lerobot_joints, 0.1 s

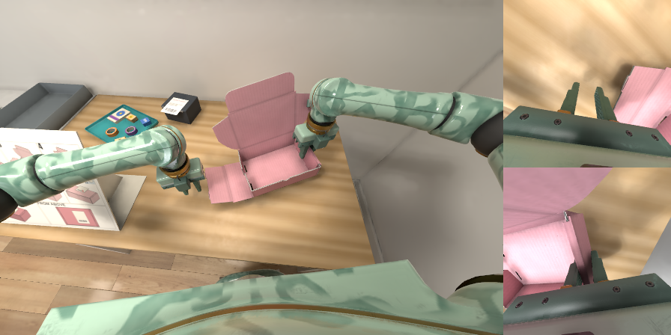R joints 88 48 -90 106 111 -101 79, 488 -225 92, 1 -1 -100, 18 -98 1, 17. L joints 75 41 -85 115 102 -106 118, 422 152 47, -1 0 -100, 18 -98 0, 30. Torso joints 266. Base. Head -6 57. Camera 167 -8 528, 55 -6 -83, -11 -99 0
{"right_j1.pos": 88.4, "right_j2.pos": 47.7, "right_j3.pos": -89.6, "right_j4.pos": 105.7, "right_j5.pos": 110.6, "right_j6.pos": -101.2, "right_j7.pos": 79.4, "right_grip.pos": 15, "left_j1.pos": 75.2, "left_j2.pos": 40.5, "left_j3.pos": -84.7, "left_j4.pos": 115.3, "left_j5.pos": 101.9, "left_j6.pos": -106.4, "left_j7.pos": 118.4, "left_grip.pos": 27, "t1.pos": 266.0, "forward.pos": 0.0, "left.pos": 0.0, "turn_left.pos": 0.0, "pan.pos": -6.5, "tilt.pos": 56.5}

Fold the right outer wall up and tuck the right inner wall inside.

{"right_j1.pos": 88.4, "right_j2.pos": 47.9, "right_j3.pos": -89.5, "right_j4.pos": 106.1, "right_j5.pos": 110.6, "right_j6.pos": -101.1, "right_j7.pos": 79.5, "right_grip.pos": 14, "left_j1.pos": 75.1, "left_j2.pos": 40.6, "left_j3.pos": -84.8, "left_j4.pos": 115.6, "left_j5.pos": 101.8, "left_j6.pos": -106.4, "left_j7.pos": 118.5, "left_grip.pos": 27, "t1.pos": 266.1, "forward.pos": 0.0, "left.pos": 0.0, "turn_left.pos": 0.0, "pan.pos": -6.5, "tilt.pos": 56.5}
